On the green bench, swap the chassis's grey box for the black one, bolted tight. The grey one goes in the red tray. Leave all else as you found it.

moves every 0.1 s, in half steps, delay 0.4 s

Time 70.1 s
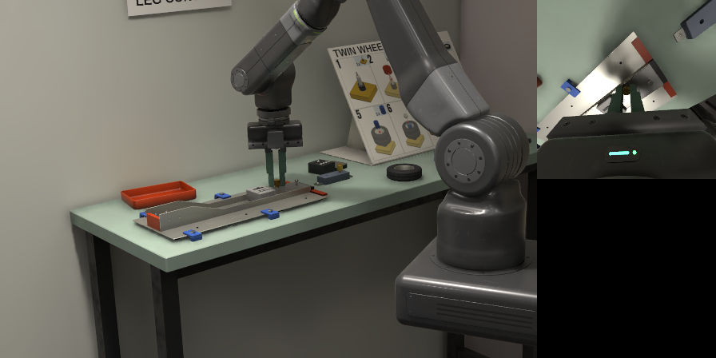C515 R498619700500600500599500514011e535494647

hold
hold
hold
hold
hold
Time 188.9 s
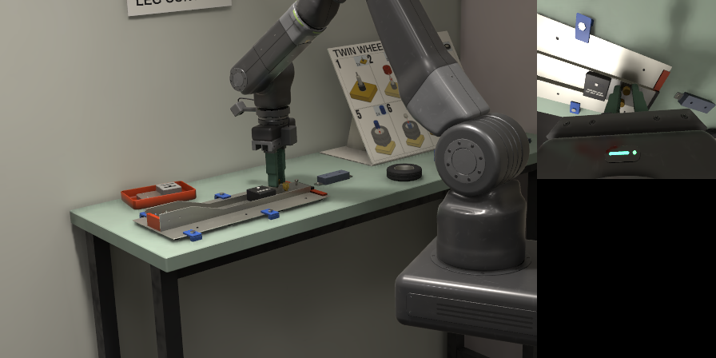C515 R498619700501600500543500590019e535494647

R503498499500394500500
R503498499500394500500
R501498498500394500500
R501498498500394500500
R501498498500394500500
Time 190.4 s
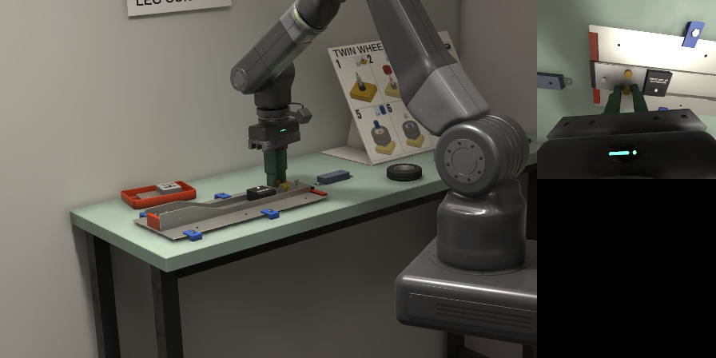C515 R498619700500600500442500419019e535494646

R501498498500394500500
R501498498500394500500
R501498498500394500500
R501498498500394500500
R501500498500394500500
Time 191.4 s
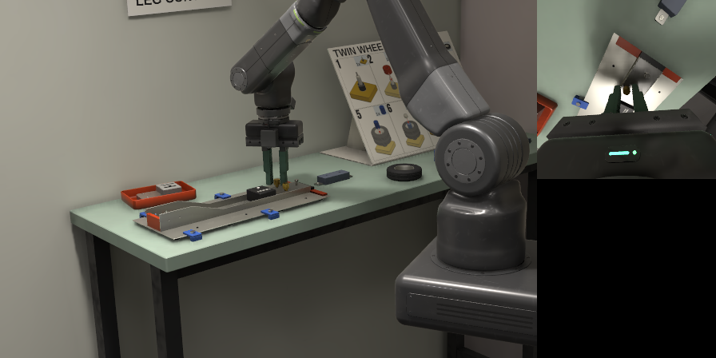C515 R498619700500600500598500480019e535494646

R503498499500458500500
R501498498500482500500
R501498498502494501500
hold
hold
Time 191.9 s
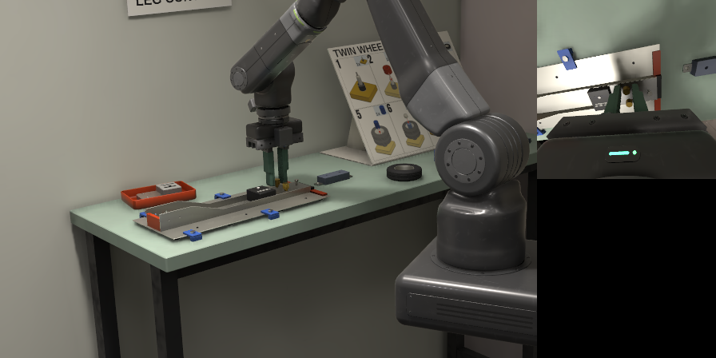C515 R498619700500600499585500553019e535494647

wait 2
R501498498500544500500
R501498498500590500500
R501498498500606500500
R501498498500604500500
R501498498500604500500
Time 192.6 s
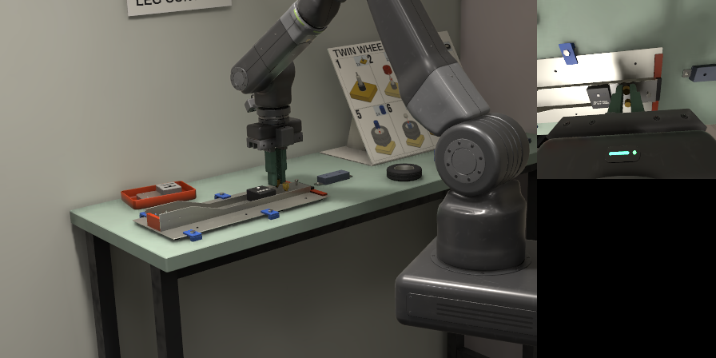C515 R498618700500600500580500560011e535494646

R501498498500606500500
R501498498500606500500
R501498498500606500500
R501498498500606500500
R501498498500606500500
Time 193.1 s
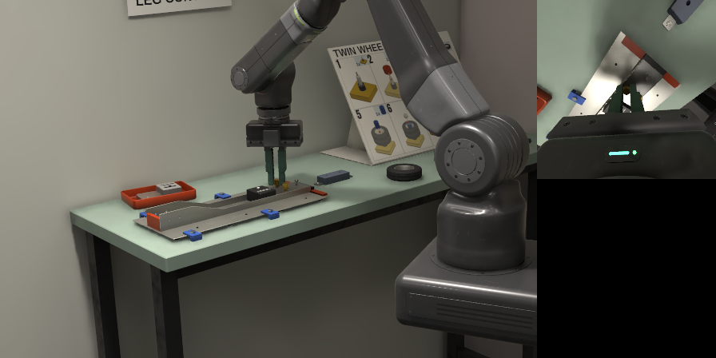C515 R498619700500600500596500473011e535494646

R501498498500604500500
R501498498500604500500
R501498498500606500500
R501498498500606500500
R501498498500606500500
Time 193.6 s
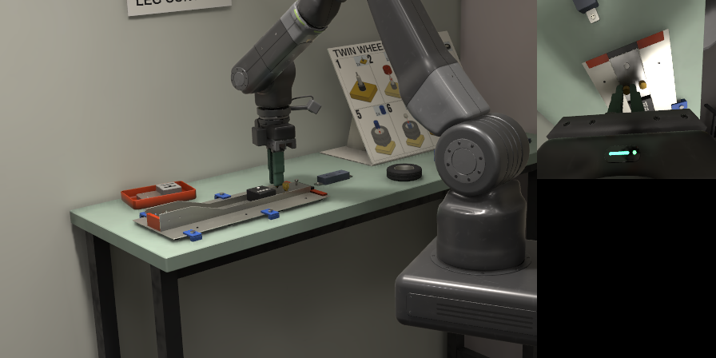C515 R498619700500600500529500404011e535494646

R501498498500606500500
R501498498500606500500
R501498498500606500500
R501498498500606500500
R501498498500606500500
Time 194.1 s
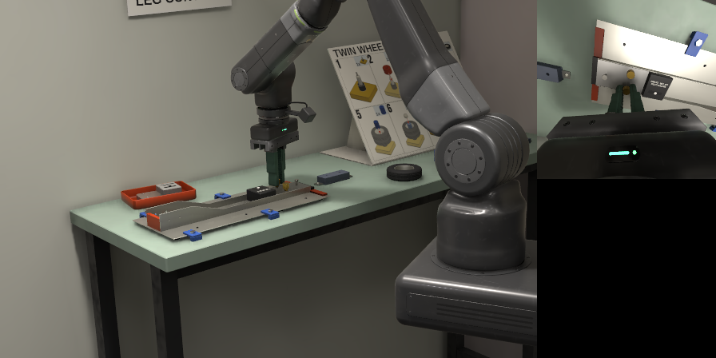C515 R498619700500600500435500424011e535494646

R501498498500604500500
R501498498500604500500
R501498498500606500500
R501498498500606500500
R501498498500606500500
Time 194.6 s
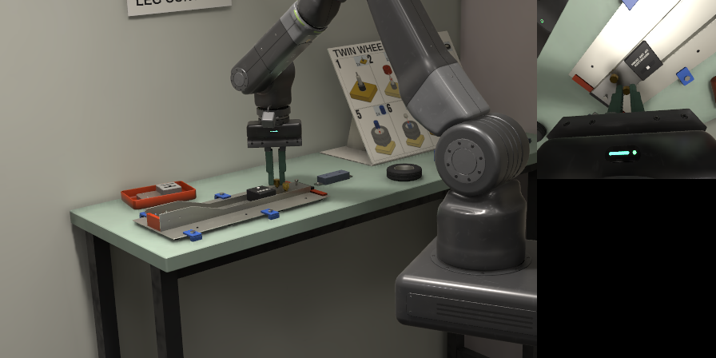C515 R498619700500600500401500513011e535494646

R501498498500606500500
R501498498500606500500
R501498498500602500500
R501498498500588500500
R501498498500568500510
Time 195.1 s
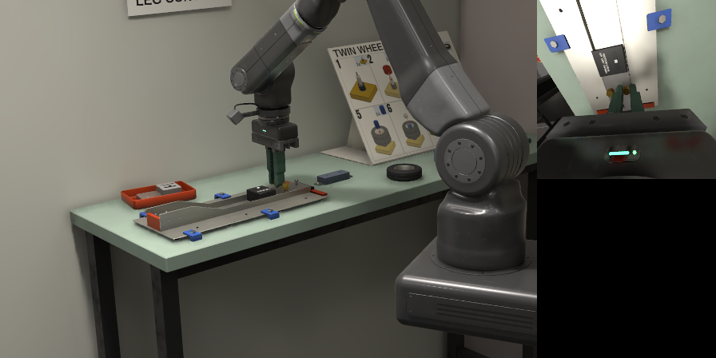C515 R498619700501600500457500590011e535494646

R501498498500542500508
R501498498500518500500
R501498498500506500500
hold
hold
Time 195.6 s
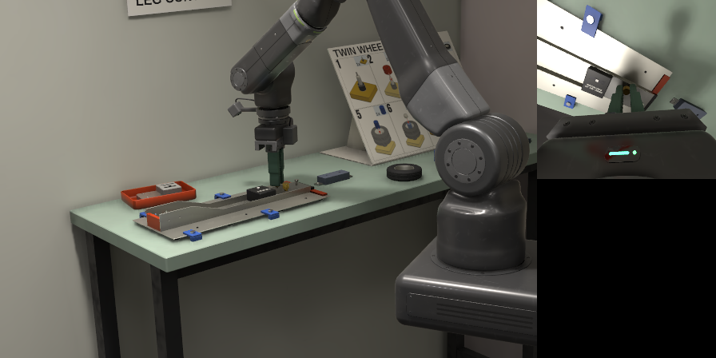C515 R498619700500600500540500592011e535494646

hold
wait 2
R501500498500456500500
R501500498500410500500
R501498498500396500500
R501498498500396500500
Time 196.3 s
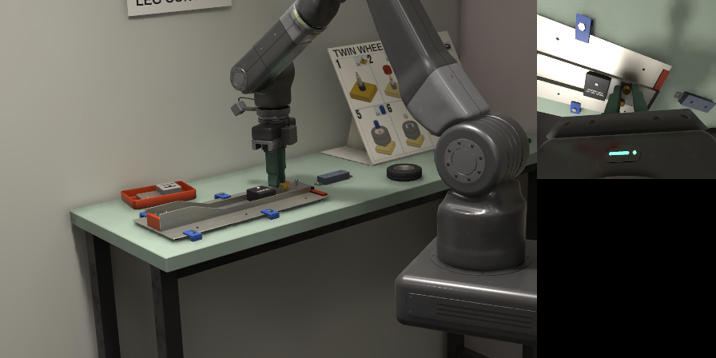C515 R498619700500600500548500588019e535494646

R501498498500394500500
R501498498500394500500
R503498499500394500500
R503498499499394502500
R501500498499394502500
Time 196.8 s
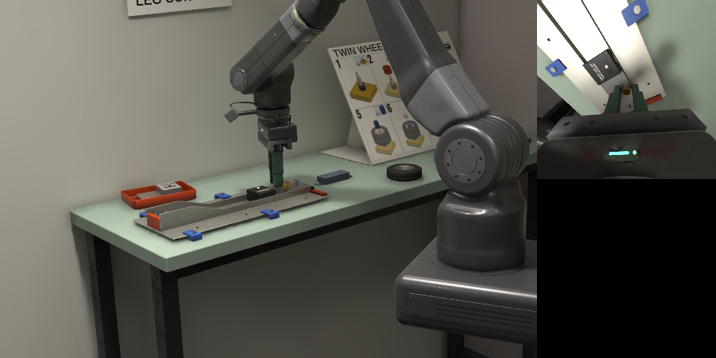C515 R498619700501600500468500595019e535494646

R501500498500394500500
R501498498500396500500
R501498498500396500500
R501498498500394500500
R501498498500394500500
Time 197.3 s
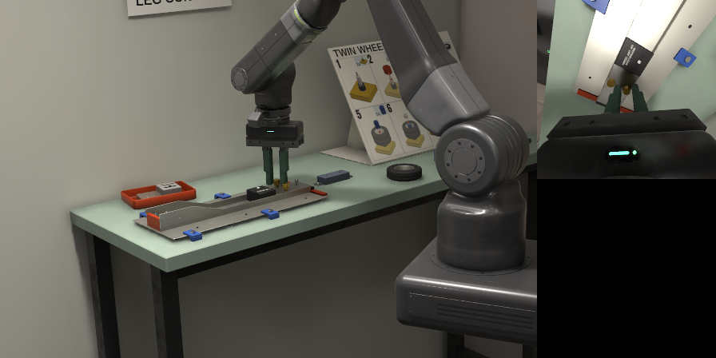C515 R498619700500600500403500524019e535494646

R501498498500394500500
R501498498500394500500
R501500498502394501500
R501500498502394501500
R501498498500396500500
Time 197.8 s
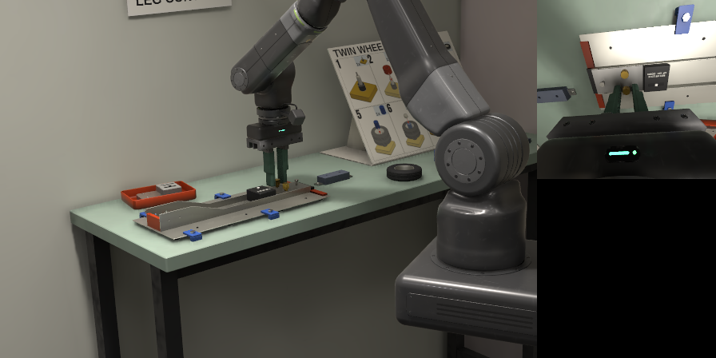C515 R498619700500600500427500432019e535494646

R501498498500396500500
R503498499500394500500
R503498499500394500500
R501498498500394500500
R501500498500394500500
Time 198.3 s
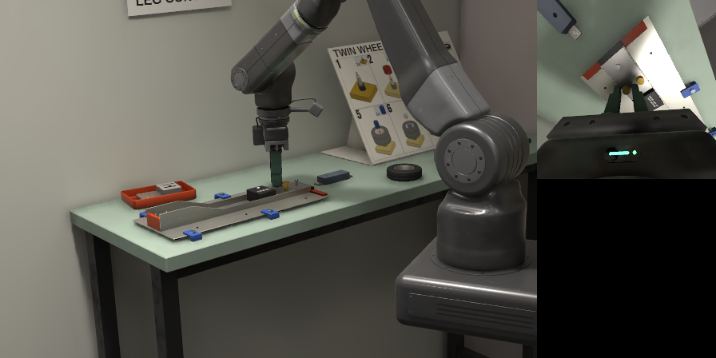C515 R497619700500600500517500401019e535494646

R501498498500394500500
R501498498500396500500
R501498498502396501500
R501500498502396501500
R501498498500412500500
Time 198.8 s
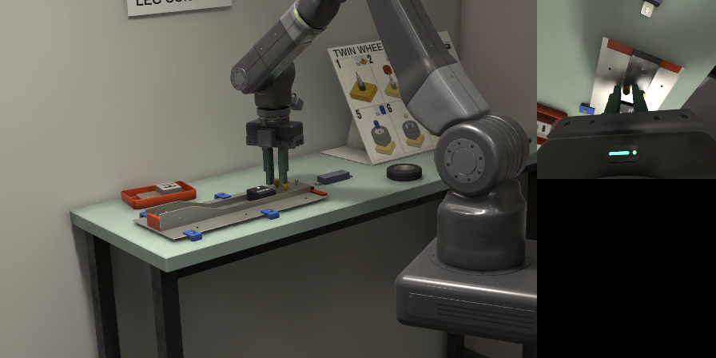C515 R498619700500600499592500461019e535494647

R501498498500432500481
R503498499500458500500
R503498499500482500500
R501498498500494500500
hold
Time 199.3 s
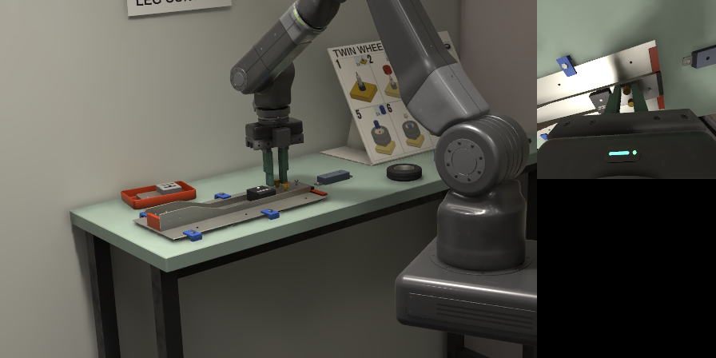C515 R498619700500600500588500548019e535494646

hold
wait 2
R501498498500544500500
R501498498500590500500
R501498498500604500500
R501498498500604500500
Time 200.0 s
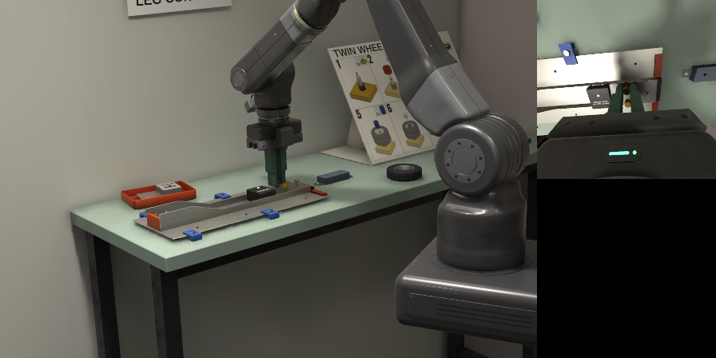C515 R498619700500600500580500560011e535494646

R501498498500606500500
R501500498500606500500
R501500498500606500500
R501498498500606500500
R501500498500606500500
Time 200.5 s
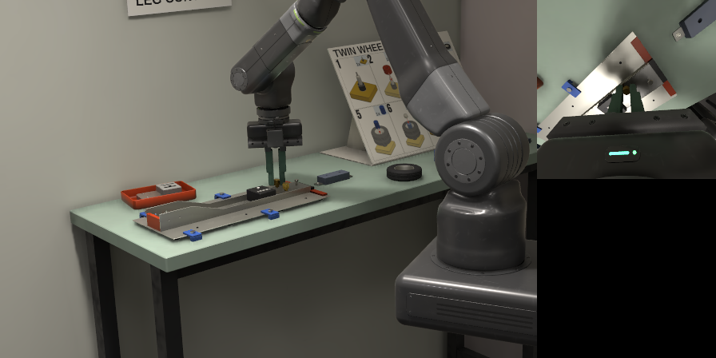C515 R498619700500600500600500502011e535494646

R501500498500606500500
R501500498500606500500
R501500498500604500500
R501500498500604500500
R501500498500606500500
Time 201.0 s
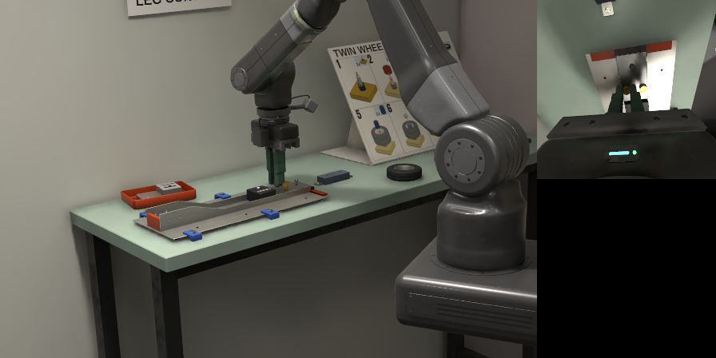C515 R498619700500600500556500417011e535494647

R501500498500606500500
R501500498500606500500
R501500498500606500500
R501500498500606500500
R501500498500606500500
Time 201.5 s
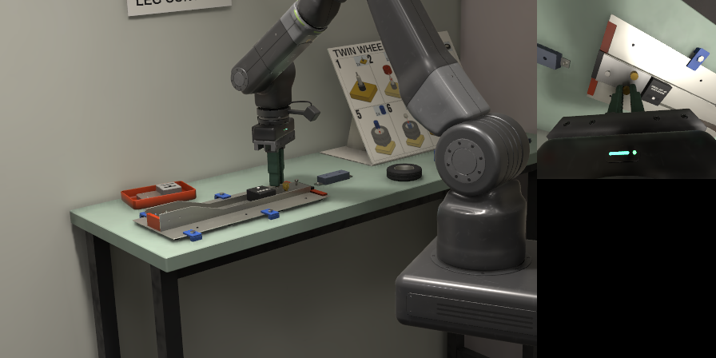C515 R498619700500600500452500412011e535494646

R501500498500606500500
R501500498500604500500
R501500498500604500500
R501500498500606500500
R501500498500606500500
